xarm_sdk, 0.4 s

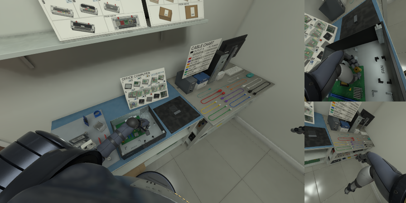R 409 -409 434, 0 0 -100, 100 0 0, 96, tips 15 -12 123, 21 106 124, 4 106 125, -13 107 122, -28 104 102. L 422 210 44, -12 3 -99, -96 24 12, 19, tips 16 -28 124, 23 -62 126, 6 -62 126, -10 -40 64, -21 -39 58. Base. Camera 122 29 788, 60 24 -76, 37 -93 0
right.set_servo_cartesian([409.4, -409.3, 434.3, -180.0, 0.0, 90.0])
right.set_gripper_position(850)
right.move_thumb(15.0, -12.0, 123.1)
right.move_index(21.1, 105.6, 124.2)
right.move_middle(4.0, 106.3, 125.3)
right.move_ring(-12.5, 106.7, 121.6)
right.move_little(-28.2, 104.4, 102.2)
left.set_servo_cartesian([421.9, 210.1, 44.0, 172.9, 0.1, -104.0])
left.set_gripper_position(167)
left.move_thumb(15.7, -28.0, 124.3)
left.move_index(23.4, -61.8, 125.8)
left.move_middle(6.2, -62.0, 125.5)
left.move_ring(-9.6, -39.9, 63.9)
left.move_little(-21.3, -39.2, 57.6)
base.move(0.0, 0.0, 0.0)

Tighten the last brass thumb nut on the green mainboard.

right.set_servo_cartesian([409.6, -409.9, 434.1, -180.0, 0.0, 90.0])
left.set_servo_cartesian([422.6, 208.4, 44.0, 172.9, 0.2, -116.6])
left.set_gripper_position(0)
left.move_thumb(19.4, -65.4, 108.2)
left.move_index(20.4, -44.3, 118.3)
left.move_middle(5.2, -44.5, 116.4)
left.move_ring(-9.7, -39.9, 63.6)
left.move_little(-21.2, -39.3, 57.1)
base.move(0.0, 0.1, 0.0)
